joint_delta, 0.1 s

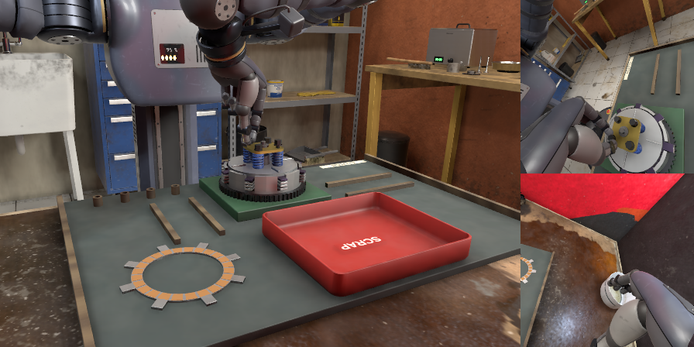R joints 107 70 -69 118 -103 106 -117, 461 -345 297, 0 0 -100, 92 -39 0, 96, tips 15 -12 123, 21 106 124, 4 106 125, -13 107 122, -28 104 102. L joints 101 4 -103 81 123 -112 -146, 430 23 108, 0 0 -100, 73 -68 0, 0, tips 14 -36 124, 16 -57 126, 6 -44 74, -10 -40 65, -21 -39 59. Torso joints 529. Camera 1061 -232 268, -87 38 -31, 40 92 2

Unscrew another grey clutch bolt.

R500499500499500501500500 L503500496499503503504500t502486496i502513495m500500497r500500497l501500497
